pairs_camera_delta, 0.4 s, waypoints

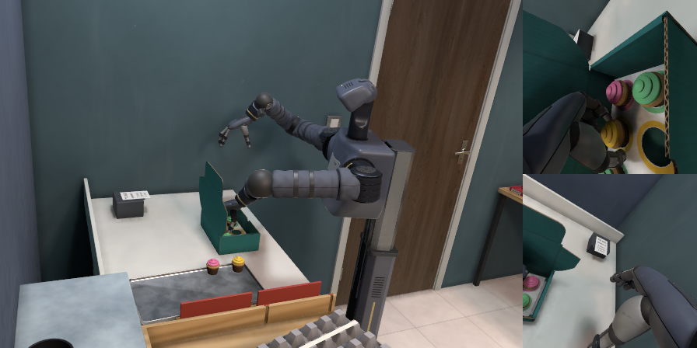R -110 -121 2015, -10 93 36, -99 -7 -11, 96, tips 15 -12 123, 21 106 124, 4 106 125, -13 107 122, -28 104 102. L -160 219 1891, -27 96 -3, 90 24 -37, 32, tips 15 -13 124, 15 -78 125, 6 -44 69, -10 -41 61, -22 -40 55. Base. Camera 932, 10 -93 -36

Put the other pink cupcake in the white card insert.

R: position x=+0 y=+0 z=+0 | L: position x=+0 y=-2 z=-1 grip=+5 thumb thumb_x=+0 thumb_y=+3 thumb_z=+0 index index_x=+0 index_y=-4 index_z=+0 middle middle_x=+0 middle_y=+0 middle_z=+5 ring ring_x=+0 ring_y=+2 ring_z=+4 little little_x=+0 little_y=+1 little_z=+4 | base forward=+0 left=+0 turn_left=+0.0
